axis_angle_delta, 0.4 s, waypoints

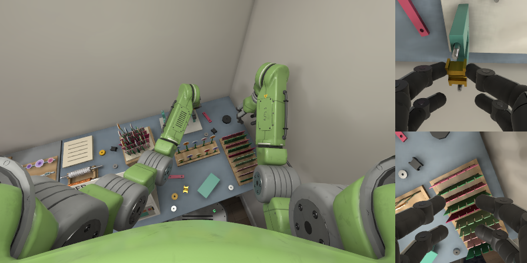R 483 -220 243, 5 1 -100, -11 -99 -2, 30, tips 18 -23 146, 18 23 146, -18 23 146, -18 -23 146. L 645 37 125, 45 1 -89, -21 97 -10, 15, tips 18 10 147, 18 -21 149, -18 -24 147, -18 24 146. Base. Head 0 62. Camera 98 -1 850, 47 0 -88, 0 -100 0

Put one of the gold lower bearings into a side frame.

right position: 0.0 0.0 0.0; gripper: 3.1; thumb: 0.0 0.0 0.0; index: 0.0 0.1 0.0; middle: 0.0 0.1 0.0; ring: 0.0 -0.1 0.0
left position: 0.0 0.0 -0.8; rotation: 0.07 1.00 0.00 0.6; gripper: 0.1; thumb: 0.0 -1.3 -0.6; index: 0.0 1.8 -0.6; middle: 0.0 0.0 0.0; ring: 0.0 0.0 0.0
base: 0.0 0.0 0.0
